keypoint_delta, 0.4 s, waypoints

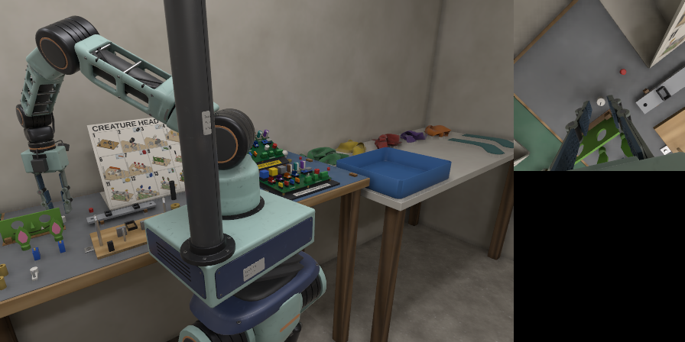R -620 397 867, 0 100 1, 99 0 17, 38. Base. Camera 448, -1 33 94, 100 3 0

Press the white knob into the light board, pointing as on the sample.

R503523496501500500501500500 B500500500
